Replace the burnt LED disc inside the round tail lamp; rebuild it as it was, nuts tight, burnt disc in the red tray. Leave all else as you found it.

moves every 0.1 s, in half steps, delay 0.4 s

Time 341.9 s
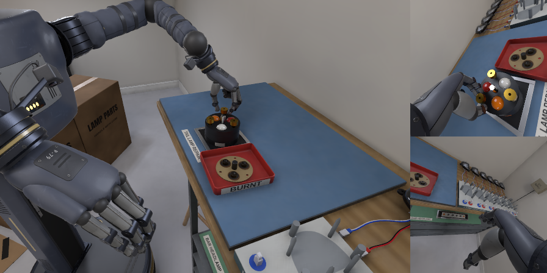C536 R465571304500600500598500482096t515488623i521606624m504606625r487607622l472604602e395554249 L515597428499600500402499521027t515474625i524432625m506432625r490460566l478461559e451534503

L500500500502390501500e555498411
L498502499502392501500e544480412
L498502499501392503500e534466414
L500498500501392503500e524464420
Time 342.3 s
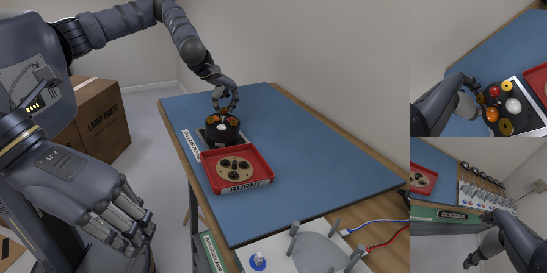C536 R465571304500600500598500482096t515488623i521606624m504606625r487607622l472604602e395554249 L515597428500600499416499446027t515474625i524432625m506432625r490460566l478461559e463531488

L500496500502400501500e516474434
L500498500500420500500e512484452
L502500501500444500500
L502500501500474500500
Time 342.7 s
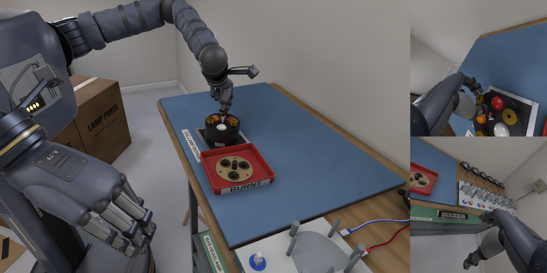C536 R465571304500600500598500482096t515488623i521606624m504606625r487607622l472604602e395554249 L515597428500600499480499402027t515474625i524432625m506432625r490460566l478461559e473528471

hold
L500498500500500500500
hold
Lt500494500i500505500m500505500
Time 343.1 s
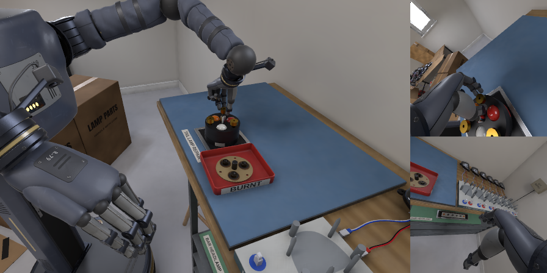C536 R465571304500600500598500482096t515488623i521606624m504606625r487607622l472604602e395553249 L515597428500600500540500408027t515474625i524432625m506432625r490460566l478461559e475524460

hold
L499500502500502500500t500494500i500505500m500506500
Lt500499500i500505500m500501500
L500500500500502500500i500506500
L500502500500504500500t500493498i500502499m500504498
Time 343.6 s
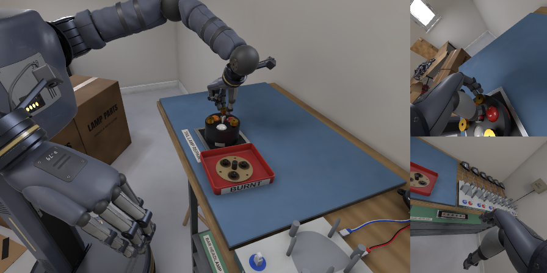C536 R465571304500600500598500482096t515488623i521606624m504606625r487607622l472604602e395553249 L515597428500600500543500409025t515473625i524434625m506433626r490460566l478461559e476525460

L500502500500508500500t501486496i499504498m500507497r500500497l501500498
L500500500500520500500t501485496i499505498
L498500499500544500500r500500497l501500497e492484511
L497500501500574500500t500487496i499506498m500507498r500500497
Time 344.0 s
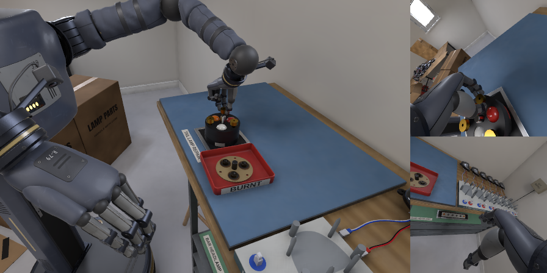C536 R465571304500600500598500482096t515488623i521606624m504606625r487607622l472604602e395553249 L515596428500600500541500409019t515471625i524438626m506436626r490460566l478461559e475524460

L499500502500596500500t500487496r500500497l501500498e479474541
L499500502500606500500t500486496r500500497l500500498
L499500502500608500500t500484495i499507498m500508497r500500497l500500498e467480564
L499500502500606500500t500482494i498508497l500500498e463502580
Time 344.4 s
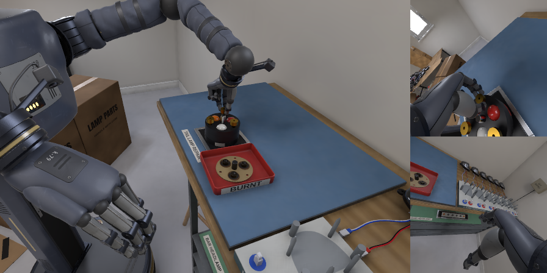C536 R465571304500600500598500482096t515488623i521606624m504606625r487607622l472604602e395553249 L515597428500600500525500403016t516469625i524438626m506437625r490460563l479461557e475523461

L499500502498606499500r500499498l500499498
L499500502498606499500r500499498
L499500502500606500500l500499499e443542597
L499500502500606500500
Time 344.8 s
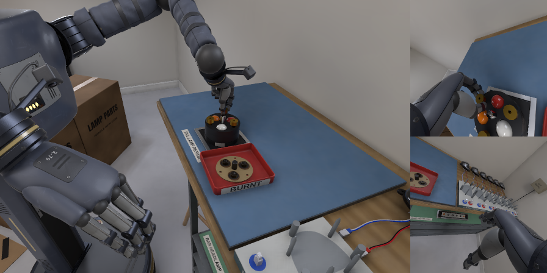C536 R465571304500600500598500482096t515488623i521606624m504606625r487607622l472604602e395554249 L515597428500600500452500412016t516469625i524439625m506438625r490460560l479461554e469518472

L501500503498602499500m499509496r499499499l500499499
L501498503498592499500
L501500503497582501500e465512533
L501500503497576501500t499483494r500498499
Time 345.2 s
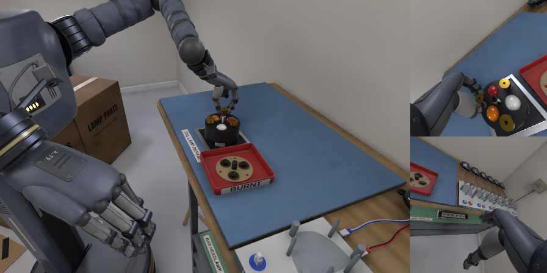C536 R465571304500600500598500482096t515488623i521606624m504606625r487607622l472604602e395553249 L515597428499600501404500472016t516469624i523438625m507437626r490459557l479460552e459524491

L503498504498572499500
L504498502498570499500e499530506
L504498502500570500500e508546502
L502498501500572500500e516552495
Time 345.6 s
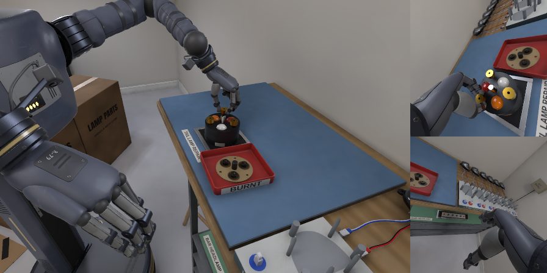C536 R465571304500600500598500482096t515488623i521606624m504606625r487607622l472604602e395553249 L515597428500600501409499541016t516469624i523438625m506437625r490458556l478459551e449529503

L502498501499576502500e525554486
L504498502499586502500e540552471
L504500502499598502500
L503498499498604499500
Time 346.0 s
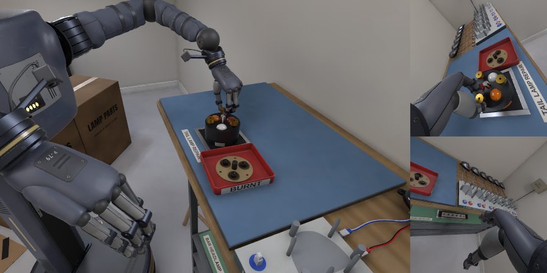C536 R465571304500600500598500482096t515488623i521606624m504606625r487607622l472604602e395554249 L515597428500600501442499581016t516469624i523438625m506437625r490457556l478459551e448535505

L503498499500608500500e566508426
L504498497499608502500
L502500496501608503500t497483495e563490409
L501500498502608501500
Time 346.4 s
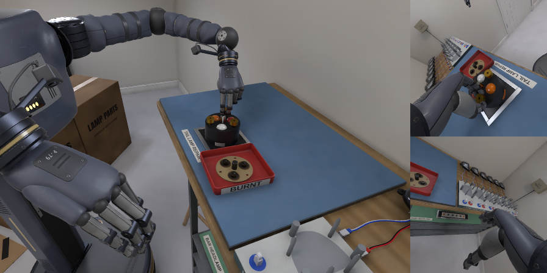C536 R465571304500600500598500482096t515488623i521606624m504606625r487607622l472604602e395553249 L515597429500600501501499600016t516468624i523438625m506437625r490457556l478459551e456545499

L501498498503608499500e547486410
L500500496503608499500e535476419
L500500496503608499500e525462430
L500498496502592501500e517464446
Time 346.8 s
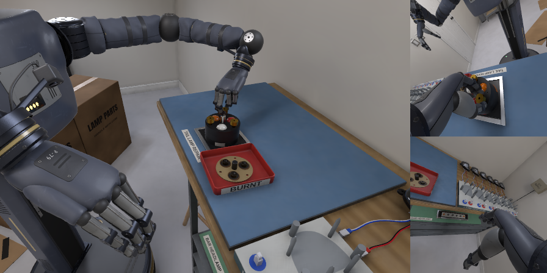C536 R465571304500600500598500482096t515488623i521606624m504606625r487607622l472604602e395553249 L515597429501600499572500570016t517468624i523438625m506437625r490457556l478459551e469546483

L499498497504570502500e510474463
L499500497502542501500
hold
hold
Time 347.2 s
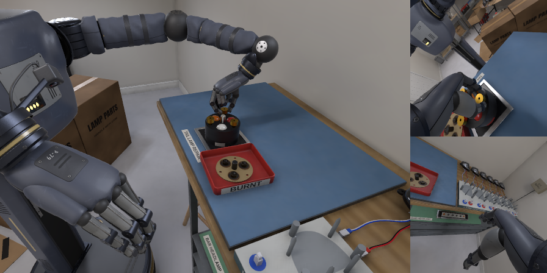C536 R465571304500600500598500482096t515488623i521606624m504606625r487607622l472604602e395554249 L515597429501600499600499498016t516468624i523438625m506437625r490457556l478459551e476540467

L499498497502500501500
hold
Lt498485495i499507498m500508497
Lt499493498i500503499m500504499
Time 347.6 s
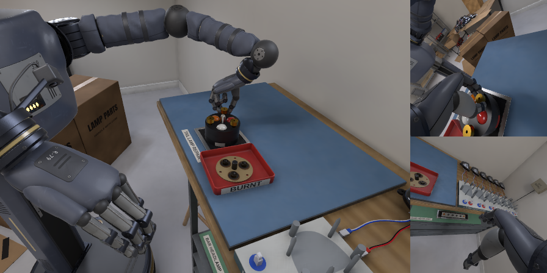C536 R465571304500600500598500482096t515488623i521606624m504606625r487607622l472604602e395554249 L515597428500600499594499465016t516469625i523438625m506437625r490457556l478459551e477537463

L499500497500498500500t500501500i500499500m500499500
L499500497500488500500t500502500i500498500m500498500
L500500500500472500500t500503500i500497500m500497500e500500504
L500500500501444498500t499504500i500497500m500497500
L499498502501414498500i500497500m500497500
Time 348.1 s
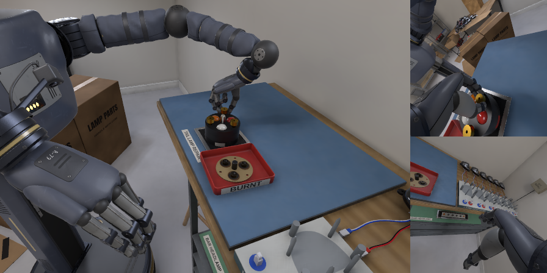C536 R465571304500600500598500482096t515488623i521606624m504606625r487607622l472604602e395554249 L515597428500600500593500465016t516469625i523438625m506437625r490457556l478459551e477537462

L498500504500398500500i499498500e481510558
L500500504499394502500t500501500r500501502l500501501
L499500502499392502500r500502504l500501503e464498578
L499498502500392500500i501500500r500503505
